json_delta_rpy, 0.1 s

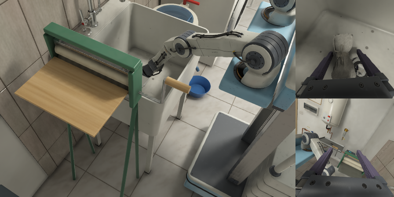R 596 -65 792, -16 98 -7, 93 17 32, 80. L 839 109 28, 54 26 -80, 48 -87 4, 80. Camera 326 887 1185, 26 -53 -81, -87 -49 3

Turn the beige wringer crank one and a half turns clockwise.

{"left": {"position": {"x": -3.8, "y": 0.4, "z": 12.6}}}
